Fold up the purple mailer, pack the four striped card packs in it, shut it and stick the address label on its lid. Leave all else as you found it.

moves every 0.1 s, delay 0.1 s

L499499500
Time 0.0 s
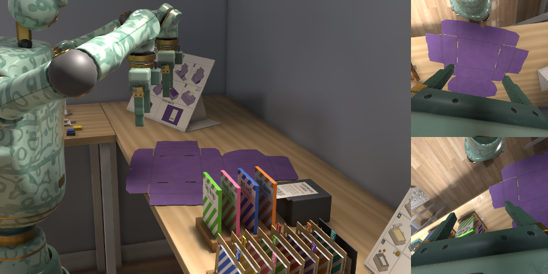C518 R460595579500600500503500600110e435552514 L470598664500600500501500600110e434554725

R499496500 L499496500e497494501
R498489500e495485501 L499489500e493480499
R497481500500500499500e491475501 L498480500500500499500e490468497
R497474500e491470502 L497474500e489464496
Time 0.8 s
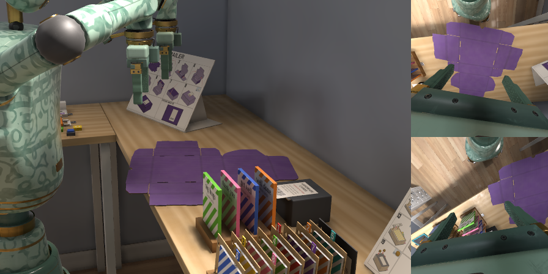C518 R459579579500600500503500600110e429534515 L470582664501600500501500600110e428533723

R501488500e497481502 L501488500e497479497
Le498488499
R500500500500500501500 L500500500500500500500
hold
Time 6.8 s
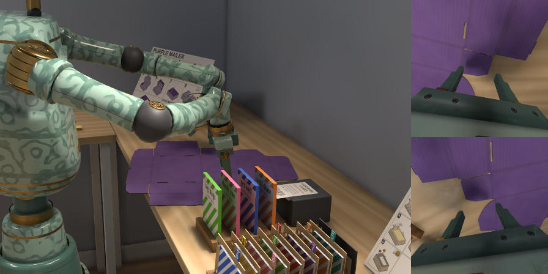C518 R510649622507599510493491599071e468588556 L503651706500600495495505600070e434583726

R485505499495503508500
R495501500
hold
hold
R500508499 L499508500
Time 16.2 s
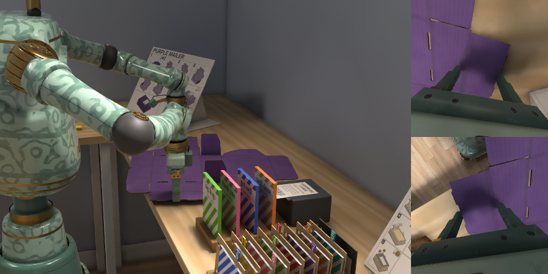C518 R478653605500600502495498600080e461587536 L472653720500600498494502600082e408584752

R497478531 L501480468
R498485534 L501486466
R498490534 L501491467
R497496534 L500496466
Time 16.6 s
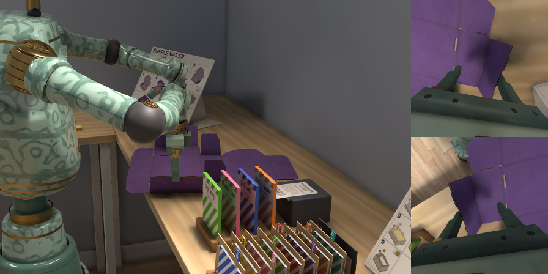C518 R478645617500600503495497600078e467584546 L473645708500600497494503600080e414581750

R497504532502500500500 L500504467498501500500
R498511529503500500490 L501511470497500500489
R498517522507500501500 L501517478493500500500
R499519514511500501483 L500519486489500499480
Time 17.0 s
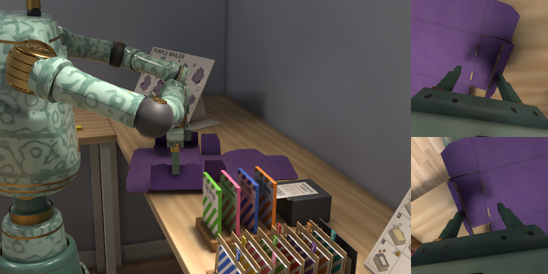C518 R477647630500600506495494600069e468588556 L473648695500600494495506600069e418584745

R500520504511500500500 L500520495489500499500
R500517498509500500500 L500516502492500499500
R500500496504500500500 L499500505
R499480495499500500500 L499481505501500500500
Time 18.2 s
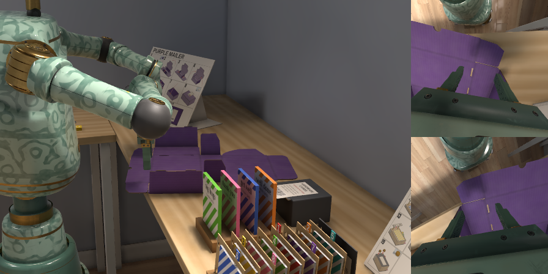C518 R453644623500600506495494600070e467588549 L449645699501600494495506600070e400581758

R488530487 L486530511
R496525494 L495525504
R499515498 L499515501
hold
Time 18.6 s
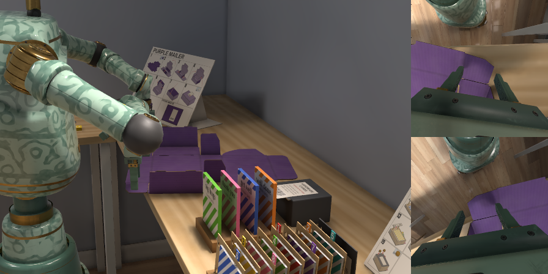C518 R448656619500600505495495600070e463595546 L444657703500600495495505600070e397586758

hold
hold
hold
R500506501499500500495 L501506503500500500495
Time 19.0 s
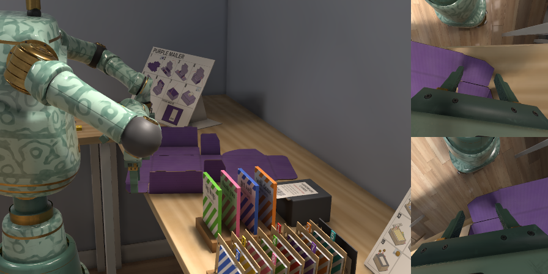C518 R448657619500600505495495600070e463595546 L444657703500600495495505600070e397586758

R500511501 L500511505
R499508503 L500508501
R499502506 L500503496
R500501508 L500503493
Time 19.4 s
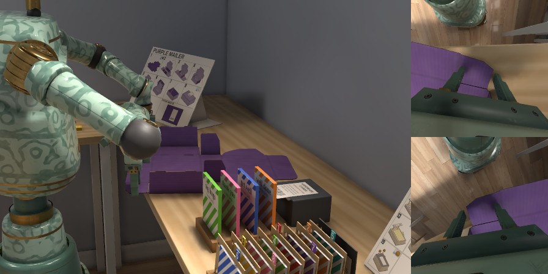C518 R448660619500600504495496600064e463596548 L444660704500600496495504600066e397587758

R500501508 L500503491
R500500505 L500502491
R500499502 L500500492
R500492503 L500494493
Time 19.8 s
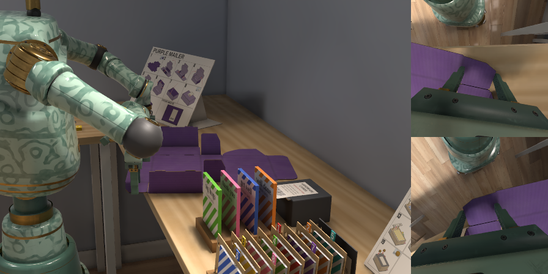C518 R448659622500600504495496600066e463596550 L444660703500600497495503600066e398587757

R499484504 L500486493
R499479507 L500479491
R499481508 L499480490
R499493499502499500500 L499493500
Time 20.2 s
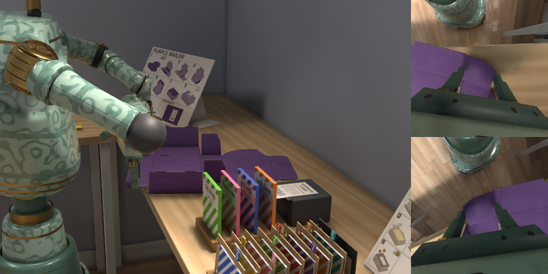C518 R448653622500600503495497600066e466592552 L444653701500600497495503600066e399584758

R500507489 L499508510
R500517489 L499517510
R500520496 L500520503
R500513503 L500513497
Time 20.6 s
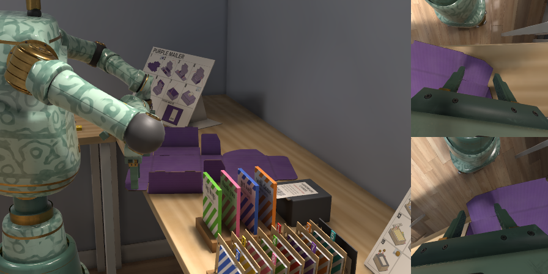C518 R448657619500600504494496600065e463595547 L444658704500600495495505600065e396586758

R500503508 L500504493
R499498507 L500499493
R499496504 L500497494
R499488505e502497504 L500488492
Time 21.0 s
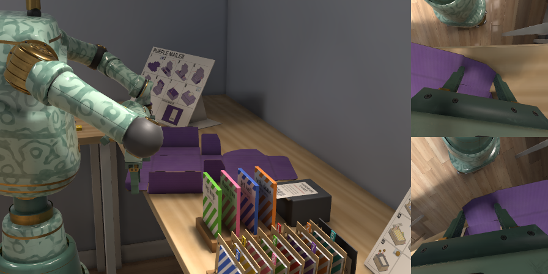C518 R448659621500600504494496600066e464596550 L444659703500600496495504600066e397587757

R499479508 L500478489
R499473515 L500474483
R498474521 L500475478
R498478526 L500478472
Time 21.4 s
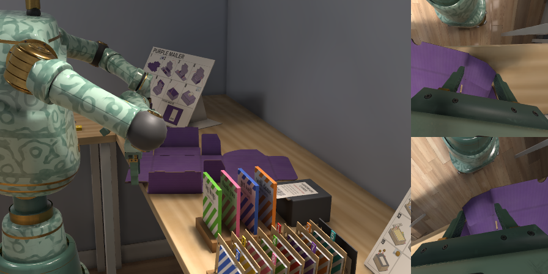C518 R448650625500600503495497600065e468590556 L444650699500600497495503600066e402583757

R498482528 L501482472499500500500
R497487530 L500488470
R497493531 L500494469
R498500530 L501500469499500500500
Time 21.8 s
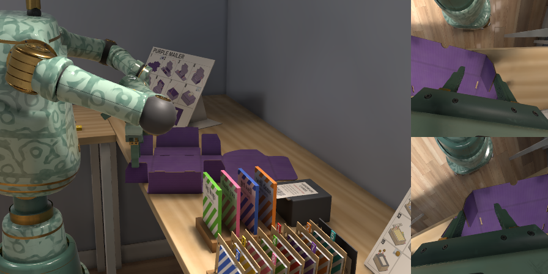C518 R447643637500600504494496600065e471586569 L445644686500600496495504600065e412582751

R498506528503500500480e496512521 L501506472497500500480
R498512519511500501500 L501512480489500500500
R499515510519500501470 L500514489481500499483
R500515502521500501500 L500515497480500499500
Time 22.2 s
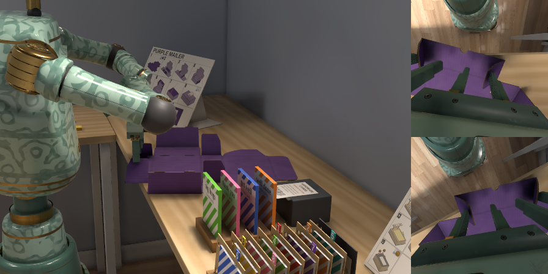C518 R446647648499599514494486599034e467596569 L445648676500599485495515599034e411589749

R500515497518500501495 L500515502482500498495
R501517495515500500500 L501516505485500498500
R501515495511500499504 L500514505489500499504
R500499496504500500500 L500498503496500500500
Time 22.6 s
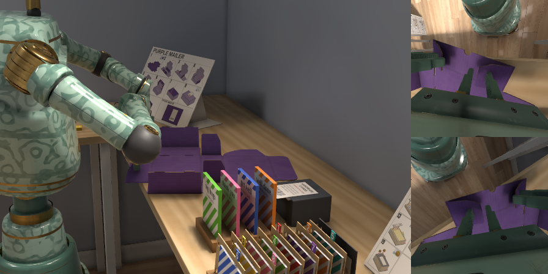C518 R446654647498592538494461592028e458606554 L445655677502592461495539592030e398594754

R500481498496500500510 L499479502504500500507
R503468501490498499500 L499463503509500500500
R507466503488494497512 L499458505511502500511
R513477507492482494500 L499469509511514498500
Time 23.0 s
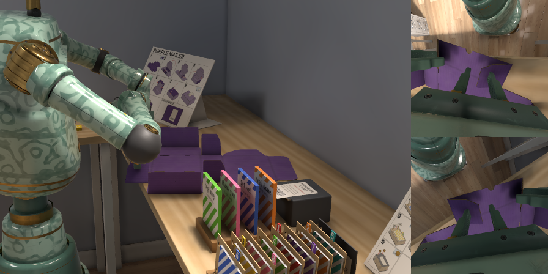C518 R448645647498595532492468594053e466596561 L445644678502594467496533594050e403586755

R518491510496470492512 L499483513509528496512
R523500512498464491500e502499514 L499492517508535495500
R525504514498463490512e500503515 L499497520507537494512
R525505515499463490500 L499499521507538494500
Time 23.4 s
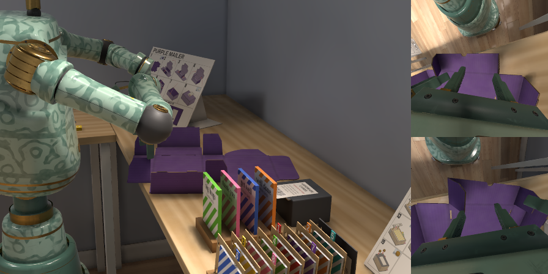C518 R456642651497597525448477583077e468594568 L445637684498598480537519591074e405581755

R525505514499463490512 L499499520507538494511
R523507514499464490500 L500500519507538494500
R522510515499464490506 L501502517507538494505
R521517519500466491500 L501511513506538495500
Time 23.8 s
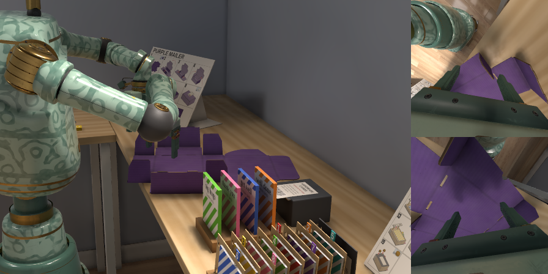C518 R467645658498598521410489542096e467595576 L445637693498600492582506557090e403581756

R520523523500469492504 L502520508505536497500
R516523521501474493500 L502524502504530498500
R510519516501480495500 L502522498503521499500
R505511508501489497500 L501513497502511499500
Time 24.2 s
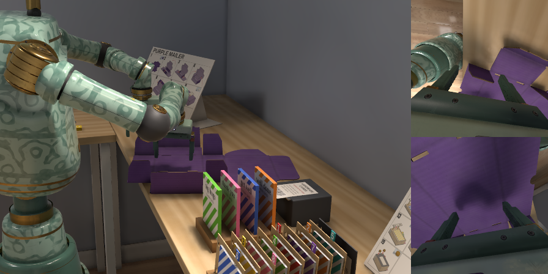C518 R475654667498598520400498500100e464599585 L446646696500600499599500511090e404587754

L500504499
L499500500500500500500
hold
R500500500 L501500500
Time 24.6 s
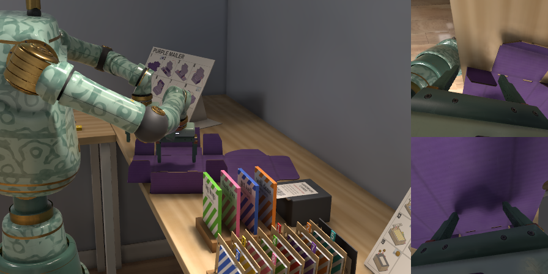C518 R476656668498598521400500494100e463599586 L446648695500600500600500505090e404588754

R502505501 L504502499500500500500
R505511502 L507503498500501500500
R506514503 L509504497
R506512503 L509503498
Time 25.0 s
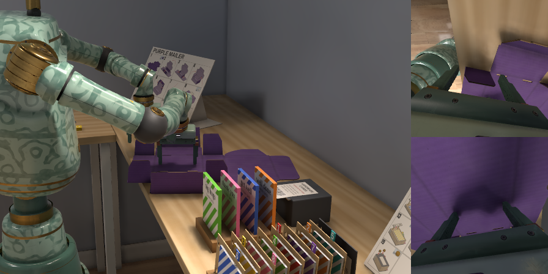C518 R477659669499598521400500494099e462600587 L448649695500600500600500504090e406589752

R504512501 L510502499
R503512501 L514501501
L516494501e506501496
L518487502500500500496
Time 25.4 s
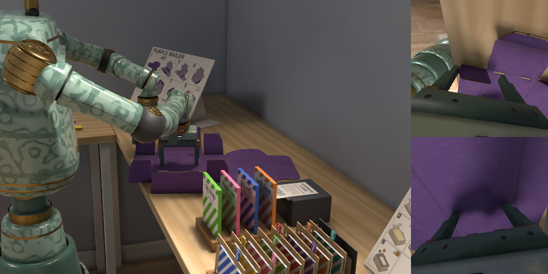C518 R478659669499598521400500494100e462600588 L452649694499600500600501504091e408589750

L521485502
L525486502500500499488
L527489502
L529493502500500498497
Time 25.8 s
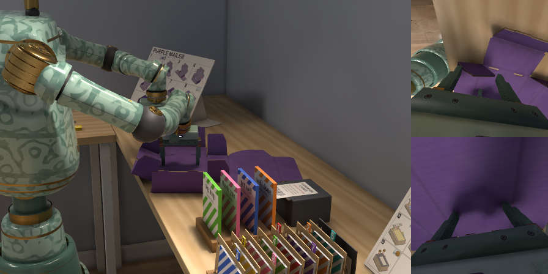C518 R479659669499598521400500495100e462600588 L460643694498600500600502504077e414586748

L529499502
L529505502
L526511503
L522514503
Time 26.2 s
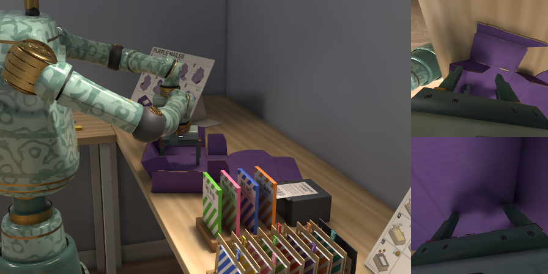C518 R479659669499598521400500495100e462600588 L471641695498600500600502504074e420585743

L513514502
hold
hold
hold
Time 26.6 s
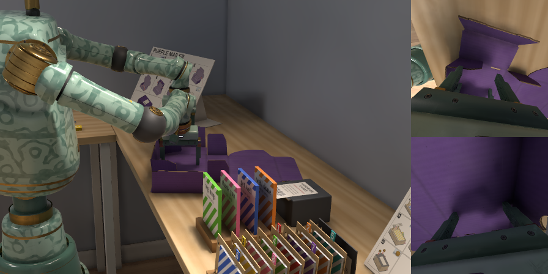C518 R479659669499598521400500495100e462600588 L476642695498600500600502504073e421586741

R499502500499500500491
R499490500499500500474
R499472501500501501500
R497458500500502500482
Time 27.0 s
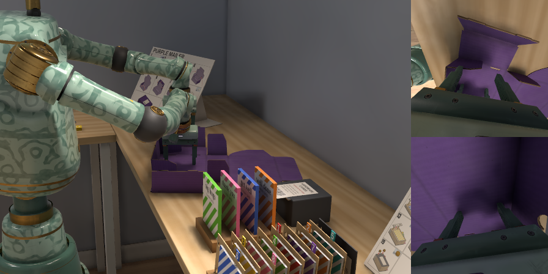C518 R478656669499598520400500495074e464598588 L476642695498600500600502505073e421586741

R490457499500502500500
R482462499500502500487
R470475496
R461491495500500501488
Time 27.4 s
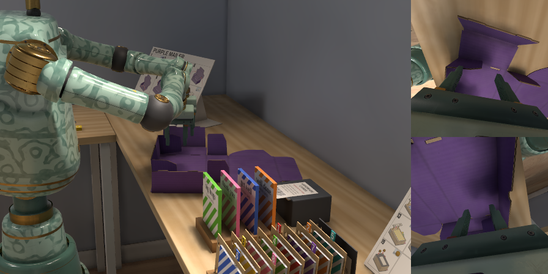C518 R473639668501598521400501499043e468590585 L476642695499600500600501505073e421586741

R467509496
R480523498499500501493e493519498
R492527499e491520499
R497526500500500500493
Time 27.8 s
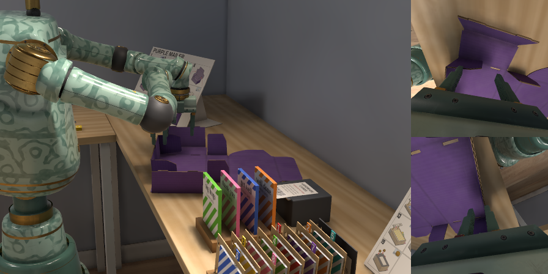C518 R461642667500598521400500499023e466594584 L476642695498600500600502504074e421586741

R499529500
R503502502500500500500 L503502502500500500500
hold
hold
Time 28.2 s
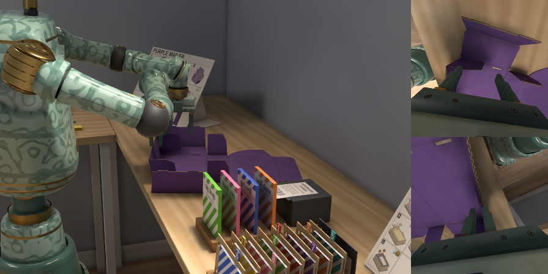C518 R461641667499597523400500498016e467594583 L476642696497600500600503504074e422585741

hold
hold
hold
L501500500500500500500
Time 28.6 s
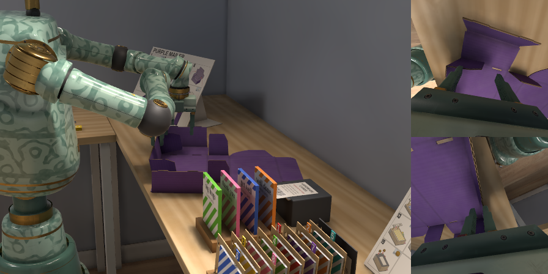C518 R460642667500597523400500498016e466595584 L476642695498600500600502504074e421586741

L500500500
hold
R501503500500500500500
hold
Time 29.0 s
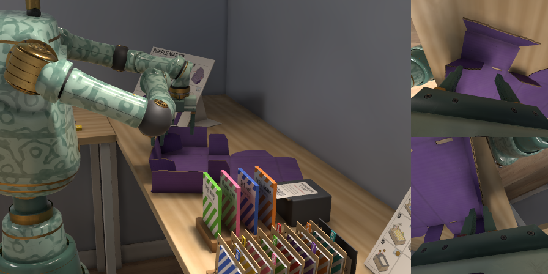C518 R460642667499597523400500498017e466595584 L476641695498600500600502504074e421585741

L500500500
hold
hold
hold
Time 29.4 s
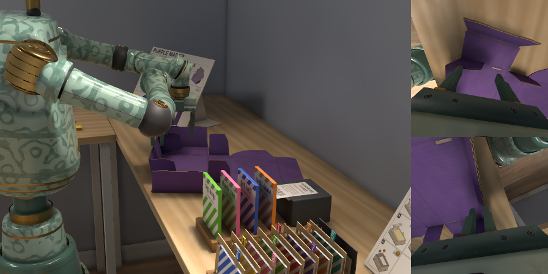C518 R460642667499597523400499498017e466595584 L476641695498600500600502504074e421585741

R502497500 L501501500500500500516
R501492499499500499531
R496491498498501499500 L500501500
R492495496498502500500
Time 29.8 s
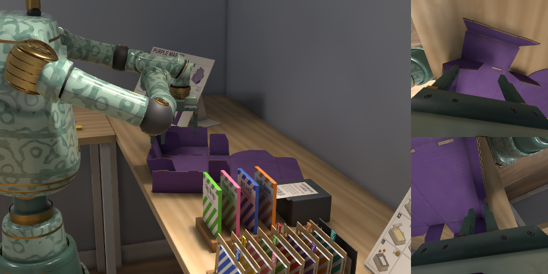C518 R460640667500598522400500499048e467593584 L476641695497600500600503504090e422585741

R494498497499501500500
R498501499499500500497
R500510500
R501519500500500500497
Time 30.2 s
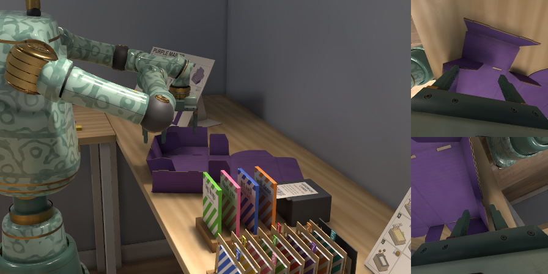C518 R459641666500598520400500500045e467593584 L476641695497600500600503504090e422585741

R502523500
R502522500500500500475
R503515500
R504508500500500500483
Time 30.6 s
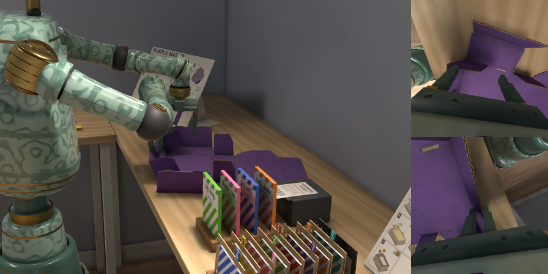C518 R459650666500598520400500500017e465598584 L476642696498600500600502504090e422585741

R504502499
R502506499 L501500500500500500487
R501510499 L510496501500502499500
R500514499 L521492501499503498500
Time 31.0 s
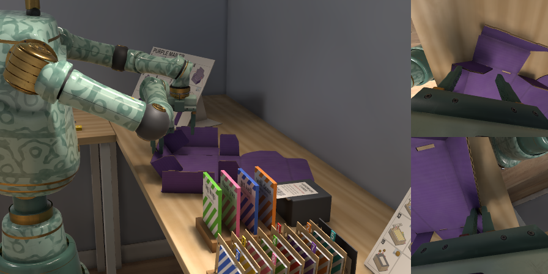C518 R461648667501598521400502498012e465597584 L477641696499600500600501503077e422585741

L535491501499503498500
L547492502500502498509
R498513498 L553496500
L552501499500500499503
